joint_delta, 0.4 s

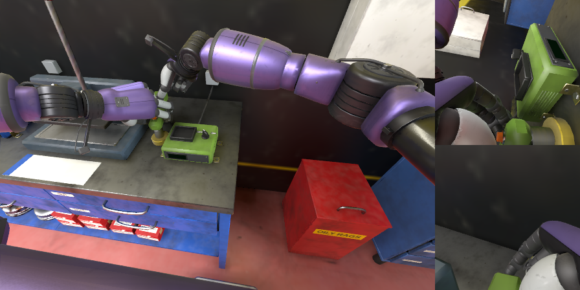R joints 96 -7 -88 64 66 -48 82, 851 380 154, -9 58 -81, 99 17 0, 40, tips 26 38 218, 26 131 219, 12 77 111, -17 72 100, -38 72 90. L joints -46 107 38 128 37 -14 11, 743 367 101, 70 2 -72, -27 93 -24, 48, tips 26 -46 217, 41 -117 218, 11 -123 219, -17 -74 98, -39 -73 89. Torso joints 415. Camera 139 12 556, 72 10 -69, 14 -99 0

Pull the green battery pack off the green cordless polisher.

R505500506499504494498486t504539490i504464492m499501498r499504498l500502499 L486496509500489500507485t503467491i499512497m499521493r499498499l501500500
